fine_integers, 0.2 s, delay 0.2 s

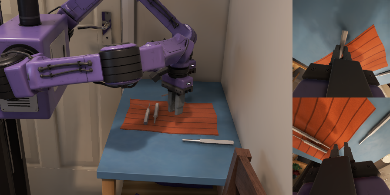R 506 -19 856, -1 0 -100, 67 -75 -1, 20. L 548 210 836, 0 0 -100, 62 -79 0, 14. Base. Camera 402 -1086 1377, 1 91 -41, 100 0 2
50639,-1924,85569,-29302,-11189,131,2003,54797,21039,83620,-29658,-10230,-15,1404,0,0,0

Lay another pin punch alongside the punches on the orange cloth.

59377,-9542,86083,-31372,-422,72,2003,48706,11299,83306,-24313,-19927,14,38,0,0,-1
